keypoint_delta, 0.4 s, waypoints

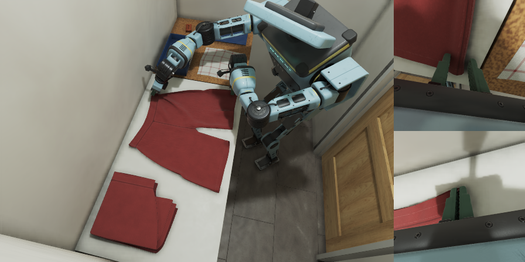R -236 1036 887, -44 90 2, 21 8 97, 3. L 205 1034 905, 0 100 -1, 18 0 98, 31. Base. Camera 1059, 0 85 52, 100 0 0

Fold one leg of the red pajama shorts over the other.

R500501500501499504499499496 L500511500500500500500501500 B500500500
